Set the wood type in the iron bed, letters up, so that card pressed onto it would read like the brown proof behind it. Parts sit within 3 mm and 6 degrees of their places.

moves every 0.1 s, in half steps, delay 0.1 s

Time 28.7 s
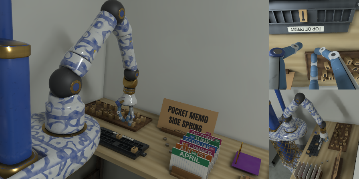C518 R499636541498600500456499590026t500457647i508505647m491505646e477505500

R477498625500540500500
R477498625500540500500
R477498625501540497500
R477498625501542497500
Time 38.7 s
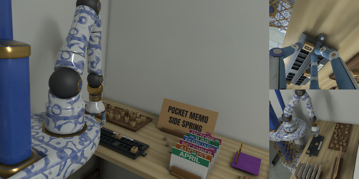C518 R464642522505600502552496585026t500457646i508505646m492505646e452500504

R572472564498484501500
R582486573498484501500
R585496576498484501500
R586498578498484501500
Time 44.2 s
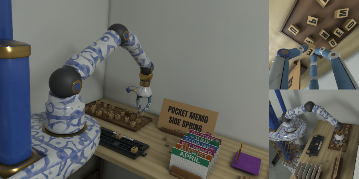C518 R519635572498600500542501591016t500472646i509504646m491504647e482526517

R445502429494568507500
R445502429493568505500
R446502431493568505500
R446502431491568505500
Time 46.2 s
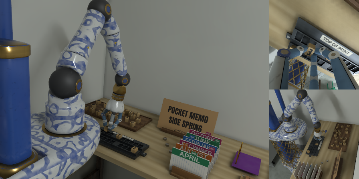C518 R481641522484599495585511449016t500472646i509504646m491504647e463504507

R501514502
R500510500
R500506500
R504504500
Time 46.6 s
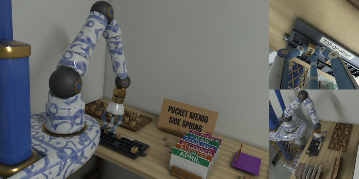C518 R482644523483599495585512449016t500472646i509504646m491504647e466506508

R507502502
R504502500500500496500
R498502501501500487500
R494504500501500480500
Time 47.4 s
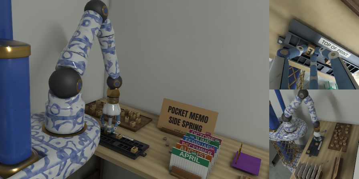C518 R481646523500600497586498449016t500472647i509503646m491503647e460506510

hold
R500500500
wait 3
R500502500
R498502501
hold
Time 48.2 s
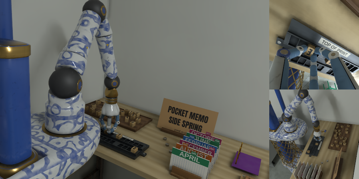C518 R481646523502600497586497449016t500472646i509503646m491503647e458506510

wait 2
Rt500492500i500503501m500503500
Rt500493500i499504501m501504500
Rt500493500i499505501m501505500
Rt500491500i500501500m500501500
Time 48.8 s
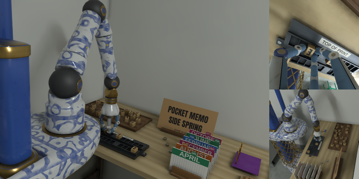C518 R481646523502600497586496449021t500466646i508506647m492506647e458506510

Rt500491500i501498500m499498500
Rt500494500
hold
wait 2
R502498499
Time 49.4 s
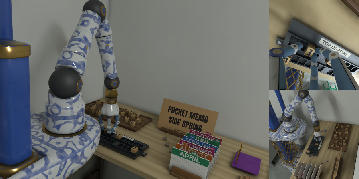C518 R481646523502600497586496449027t500457646i509505647m491505647e458506510

R504494499
R504478499
R502464506500504500500
R507456536500516500500
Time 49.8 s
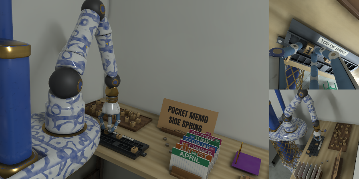C518 R482643523502600497586497449027t500457646i509505647m491505647e457505509

R515460573501528502500
R522474601501536502500
R526488612502538499500
R526496618502540499500
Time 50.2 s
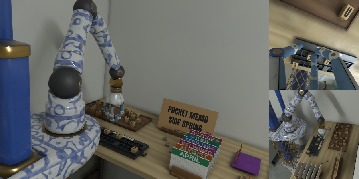C518 R485636539501600497573497432027t500457646i509505647m491505647e448505511

R526498618504540500500
R526498618504540500500
R526498617504540500500
R525500615504538500500
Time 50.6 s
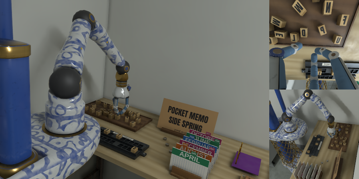C518 R490636564500600498550498414027t500457646i509505647m491505647e445517522

R526504606504534500500
R519512578503528501500
R512518549503520501500
R507512523
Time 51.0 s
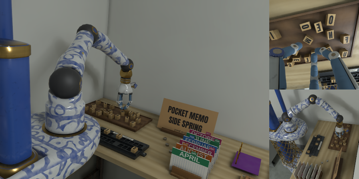C518 R494637583500600498530499404027t500457646i509505647m491505647e448532530

hold
R500500500502500499500
hold
R500502500
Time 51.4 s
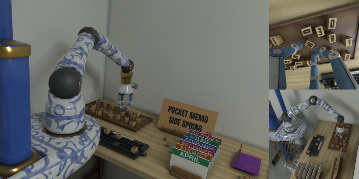C518 R495638585500600500527500404027t500457646i509505647m491505647e449535532

R502512499
R504522499502502499500e494516507
R502528499e497518508
R500528500
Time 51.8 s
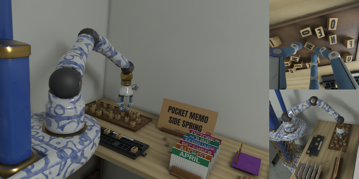C518 R495641585500600500526500404027t500457646i509505647m491505647e449536532

R500524500
R500520500
R499516498
R502510499
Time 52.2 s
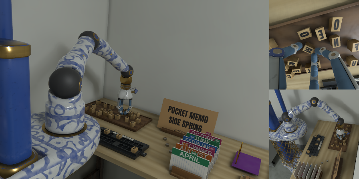C518 R495646585500600500526500404027t500457646i509505647m491505647e449540533

hold
R500500500
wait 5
R502498499
hold
hold
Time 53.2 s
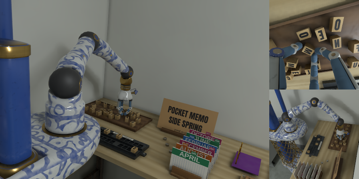C518 R495647585500600500526500404027t500457646i509505647m491505647e449540534

hold
Rt500508500
hold
Rt500508500
hold
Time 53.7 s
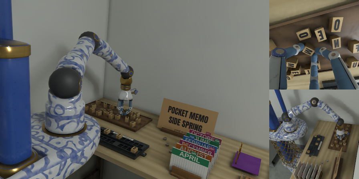C518 R495647585500600500526500404023t500463646i509505647m491505647e449540534

Rt500506500i499499499
Rt500508499i499498498m501498500
Rt500509499i499497498m501497500
Rt500509498i499496498m501496499
Ri499494498m501494499
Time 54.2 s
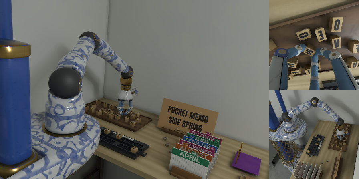C518 R495647585500600501526500404021t500467647i509507647m491506647e449540534

Rt500508497i499492498m501493498
hold
hold
R500480500
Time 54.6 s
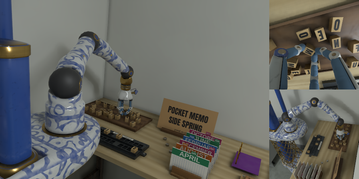C518 R495647585500600500526500404021t500466647i509505647m492505647e449540534

R499458496500496500500
R497446486497478499500
R494446472495456498500
R492462456493440498500
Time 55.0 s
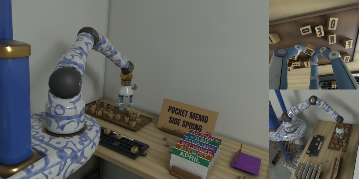C518 R495639583501600500536499407021t500466647i509505647m492505647e448535532

R488480442491434499500
R488494436491430499500
R487500434491428499500
R489502433490428502500
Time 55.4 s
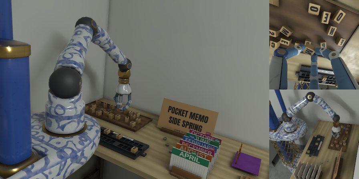C518 R493635571503600496576495435021t500465647i509505647m492505647e447524526

R489502433490430502500
R488502436490430502500
R488502436488430502500
R487502434489430504500
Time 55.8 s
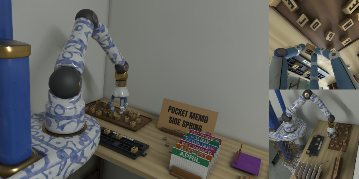C518 R491635557505599491598493481021t500465647i509505646m492505647e448516521

R487502434489430504500
R487502434487430505500
R488502436488430507500
R490502435488430507500
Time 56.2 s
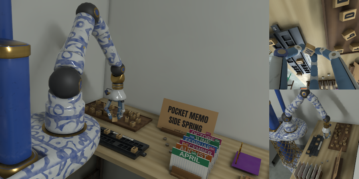C518 R488636543508599486595497533021t500465647i509505646m492505647e450509515

R490504435486430508500
R488508436487432509500
R488514442488438509500
R492518458490454506500
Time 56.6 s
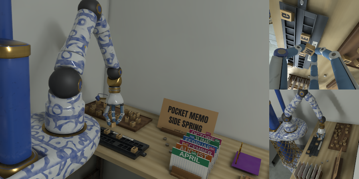C518 R486637529509598482567507574021t500465647i509505646m492505647e453505510

R495518476493470505500
R498512490496486501500
R499506496498496501500
R499500498
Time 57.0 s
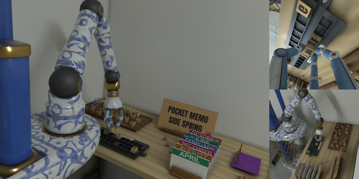C518 R485640524511597480551512585021t500465647i509505646m492505647e455505510

hold
R500500500
R496506501
R496512501498500501500
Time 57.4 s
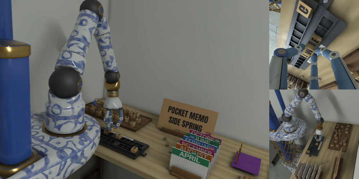C518 R485640524510597480551512585021t500465647i509505646m492505647e455505511

R498516501
R501516502
R501512502
R498506501
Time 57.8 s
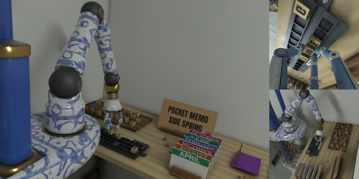C518 R485644525510597479551513585021t500465647i509505646m492505647e455508513

R497502503
R498502507502500499500
R501502504507500502500
R501502497513502506500
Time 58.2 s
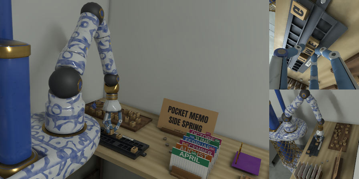C518 R484644526510597480551512585021t500465647i509505646m491505647e455509514

R504504494518502508500
R505506492518500508500
R503506492518500508500
R503504497516500507500
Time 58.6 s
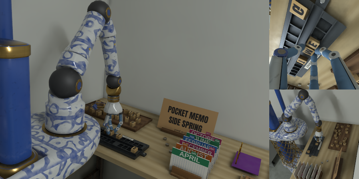C518 R485646525505600492551505586021t500465647i509505646m491505647e463506510

hold
hold
R500500500
hold
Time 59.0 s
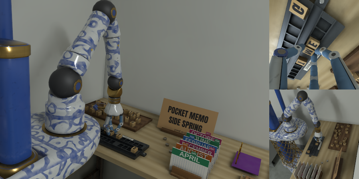C518 R485646525502600497551501586021t500465647i509505646m491505647e468505506

Rt500491500i500501501m500501500
Rm500501499
Rt500491500i499501501
Rt500493500i499500500
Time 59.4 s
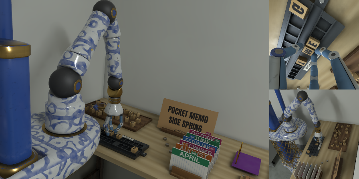C518 R485646525502600497551501586026t500458647i509505647m492505646e469505506

Rt500498499
Rt500501500m500500501
Rt500503500
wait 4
R501498502
R503494501
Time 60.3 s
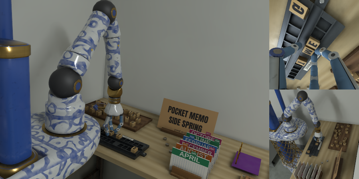C518 R485646525502600497551501586027t500456647i508505647m491505647e469505506

R503478501
R503462507
R510456541
R517460577500498500500
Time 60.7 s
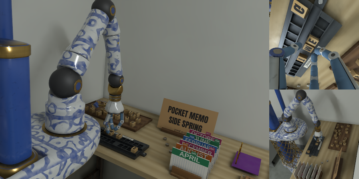C518 R485642525502600497551501586027t500456647i508505647m491505647e467503504

R523474605501496502500
R527488614
R527496620503496501500e502544549
R527498620
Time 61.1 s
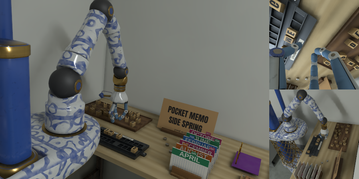C518 R490636545502600497550502587027t500456647i508505647m491505647e466505507

R527498620503496501500
R529496620
R529498620504496500500
R526498618
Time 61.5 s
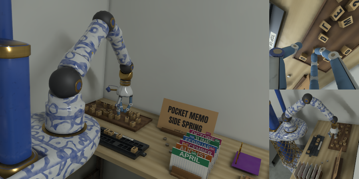C518 R495635570500600497548502588027t500456647i508505647m491505647e467518518

R527500614504496500500
R525504608
R518512581
R511518551504498499500
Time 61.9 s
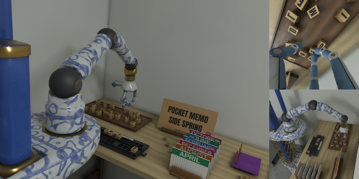C518 R500635594500600499546501589027t500456647i508505647m491505647e471537528

R507512523
hold
R503502501
hold
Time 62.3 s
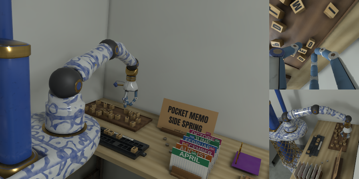C518 R502638601500600500545500589027t500456647i508505647m491505647e472546531

R500500500
R499500498
R497510499
R496522500
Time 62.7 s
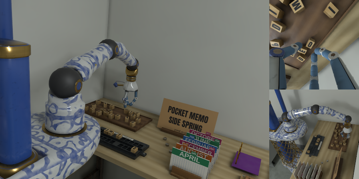C518 R502638601500600500545500589027t500456647i508505647m491505647e472546531

R496530500
R498528501501500502500
R498524501
R500520500
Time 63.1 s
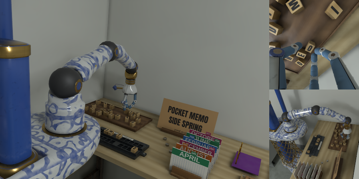C518 R501643601500600500545500589027t500456647i508505647m491505647e473549531

R500514500
R502510499
hold
R500500500
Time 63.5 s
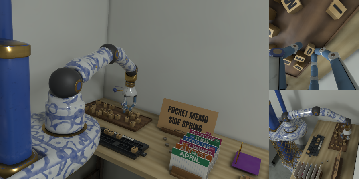C518 R501647601499600500545500589027t500456647i508505647m491505647e473552532

hold
hold
Rt500509500i500500499
Rt500508501
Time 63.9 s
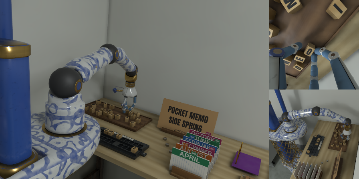C518 R501647601500600500545500589026t500457647i508505647m491505647e473552532

Rt500508501
Rt500508500
Rt500509499
hold
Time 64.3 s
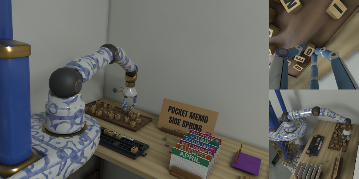C518 R501647601500600500545500589018t500468647i508505646m491505647e473552532

hold
Rt500505499m500499499
Rt500506499i501498501m500498499
Rt500507498i501497501m500497499
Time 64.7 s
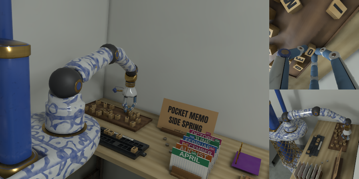C518 R501647601500600500545500589016t500473647i508506646m491506647e473552532

Rt500508498i502496501m500496499
Rt500508497i501495500m500495499
R500496500i501494499m500494499
R500480500
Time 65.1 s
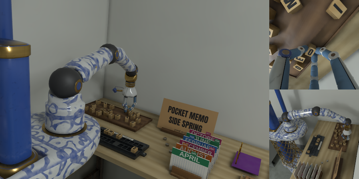C518 R501647601500600500545500589016t500474647i509506648m491506647e473551532

R498460494499498498500
R484444470497480499500
R470440443494458500500
R454460415491442499500
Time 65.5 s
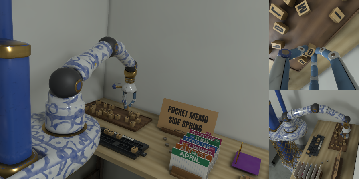C518 R499638597500600499536500593016t500473647i509505648m491505647e472543530

R443486398489434500500
R438500389489432500500
R437502387488432502500
R437502387486430503500
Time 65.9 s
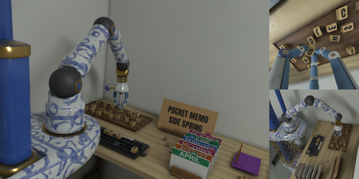C518 R488635576502600494491506599016t500473647i509505648m491505647e467522521

R437504387487430505500
R435504388488432507500
R437504387488432507500
R440506390488434507500
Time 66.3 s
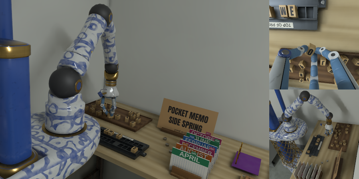C518 R475636552503599488445512582016t500473647i509505648m491505647e464509512

R443512398488438507500
R458520424490452506500
R474524454491470505500
R488518479495486504500
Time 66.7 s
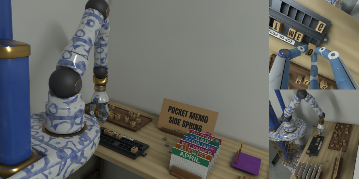C518 R465639534505598483417513554016t500473647i509505648m491505647e461504507

hold
hold
hold
hold
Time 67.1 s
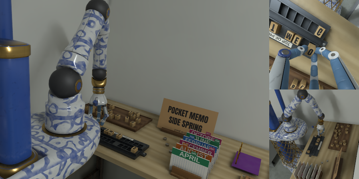C518 R464640532504598482415513550016t500473647i509505648m491505647e461505508

hold
R502500499500502500500
R504500500503504501500
R504504499
R501510497
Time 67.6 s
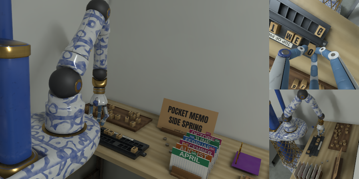C518 R465640532504598483416512552016t500473647i509505648m491505647e462505508

R499514498
R500514500
R500512500
hold
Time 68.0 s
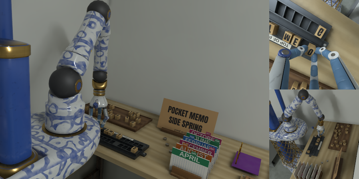C518 R465643532504598483416512552016t500473647i509505648m491505647e462506509

R500502504
R498502507
R499504503506500504500
R499504498513500506500
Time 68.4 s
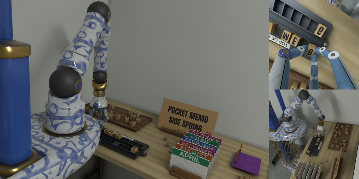C518 R465644533503599483415512552016t500473647i509505648m492505647e462507510

R502504495518500508500
R502504493520500507500
R502506493518500508500
R502506495513500506500
